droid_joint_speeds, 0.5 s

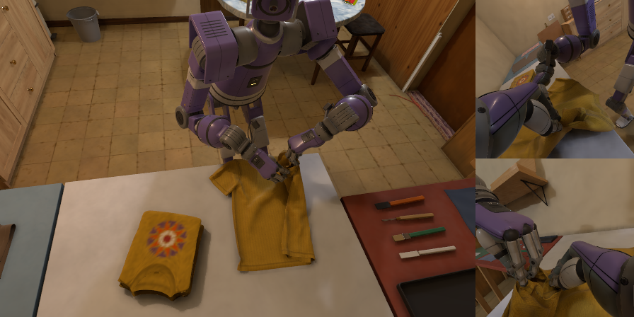R joints 12 15 -8 135 34 -54 36, 410 -43 890, 17 76 -63, 98 -10 15, 0, tips 14 44 125, 20 51 126, 4 50 125, -13 47 122. L joints 75 30 -51 114 83 -86 -31, 383 0 927, -3 1 -100, 19 98 0, 0, tips 15 -38 125, 20 -51 126, 4 -50 126, -13 -47 122. Torso joints 420. Base. Camera 856 -467 1695, -55 28 -79, 40 92 5

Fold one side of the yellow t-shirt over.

[0.00, 0.07, 0.07, 0.10, 0.06, -0.09, 0.04, 1.00, 0.000, 0.000, 0.000, 0.000, 0.000, 0.000, 0.000, 0.000, 0.000, 0.000, 0.000, 0.000, 0.00, 0.00, 0.00, 0.00, 0.00, 0.00, 0.00, 1.00, 0.000, 0.000, 0.000, 0.000, 0.000, 0.000, 0.000, 0.000, 0.000, 0.000, 0.000, 0.000, 0.000, 0.000, 0.000, 0.000]
